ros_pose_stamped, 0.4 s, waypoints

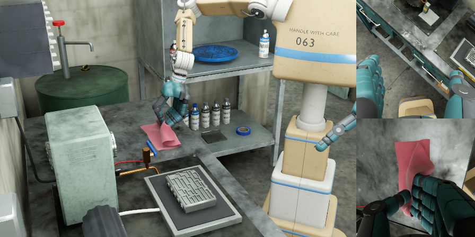R 259 -569 76, 21 -21 -95, -68 67 -30, 0, tips 0 -23 177, 43 -2 181, 14 -2 181, -14 -2 181, -43 -2 181. L 595 176 248, 53 -21 -82, -6 -98 21, 156, tips 0 97 180, 43 -93 183, 14 -93 183, -14 -93 183, -43 -93 183. Camera 1656 127 837, -82 -38 -44, -41 91 -2
right_pose: {position: {x: 0.2589, y: -0.5689, z: 0.0763}, orientation: {x: -0.379, y: 0.913, z: -0.140, w: 0.055}}
right_gripper: {position: 0.0000}
right_thumb: {thumb_x: 0.0000, thumb_y: -0.0234, thumb_z: 0.1772}
right_index: {index_x: 0.0427, index_y: -0.0019, index_z: 0.1807}
right_middle: {middle_x: 0.0142, middle_y: -0.0019, middle_z: 0.1807}
right_ring: {ring_x: -0.0142, ring_y: -0.0019, ring_z: 0.1807}
right_little: {little_x: -0.0427, little_y: -0.0020, little_z: 0.1807}
left_pose: {position: {x: 0.5950, y: 0.1758, z: 0.2478}, orientation: {x: 0.954, y: 0.001, z: 0.279, w: 0.108}}
left_gripper: {position: 0.1564}
left_thumb: {thumb_x: 0.0000, thumb_y: 0.0966, thumb_z: 0.1802}
left_index: {index_x: 0.0427, index_y: -0.0934, index_z: 0.1834}
left_middle: {middle_x: 0.0142, middle_y: -0.0934, middle_z: 0.1834}
left_ring: {ring_x: -0.0142, ring_y: -0.0934, ring_z: 0.1834}
left_little: {little_x: -0.0427, little_y: -0.0934, little_z: 0.1834}

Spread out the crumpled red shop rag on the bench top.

right_pose: {position: {x: 0.2672, y: -0.5754, z: 0.0717}, orientation: {x: -0.381, y: 0.916, z: -0.117, w: 0.049}}
right_thumb: {thumb_x: 0.0000, thumb_y: -0.0049, thumb_z: 0.1700}
right_index: {index_x: 0.0427, index_y: -0.0078, index_z: 0.1779}
right_middle: {middle_x: 0.0142, middle_y: -0.0078, middle_z: 0.1779}
right_ring: {ring_x: -0.0142, ring_y: -0.0078, ring_z: 0.1779}
right_little: {little_x: -0.0427, little_y: -0.0078, little_z: 0.1779}
left_pose: {position: {x: 0.5944, y: 0.1761, z: 0.2482}, orientation: {x: 0.954, y: 0.000, z: 0.279, w: 0.109}}
